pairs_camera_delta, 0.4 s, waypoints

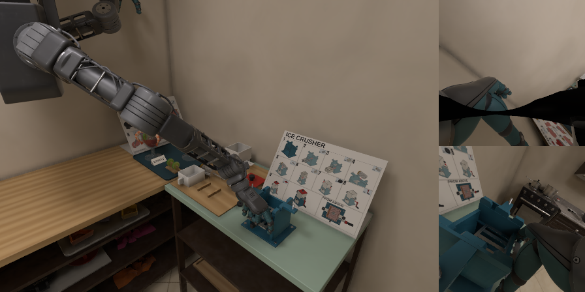R 134 267 903, 7 88 47, 70 30 -64, 96, tips 16 -11 123, 22 106 124, 6 106 125, -10 38 70. L -481 -719 1349, 0 91 42, -78 26 -57, 96, tips 15 12 123, 21 -106 124, 4 -106 125, -13 -107 122. Base. Camera 1551, 0 -91 -42

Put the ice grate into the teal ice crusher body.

R: position x=-1 y=+0 z=-2 rotation rx=+0.3 ry=-0.1 rz=-0.6 thumb thumb_x=+0 thumb_y=+0 thumb_z=+0 index index_x=+4 index_y=-1 index_z=+0 middle middle_x=+1 middle_y=+0 middle_z=+0 ring ring_x=+0 ring_y=+2 ring_z=-4 | L: position x=+0 y=+0 z=+0 | base forward=+0 left=+0 turn_left=+0.0
